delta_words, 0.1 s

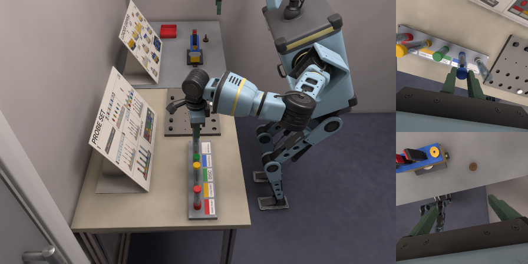R 109 717 1680, 0 100 0, -2 0 100, 110. L -7 775 781, 0 100 0, -13 0 99, 24. Base. Camera 935, 0 70 71, 100 0 0

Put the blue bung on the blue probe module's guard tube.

L left 1 down 4 close 24 B500500500
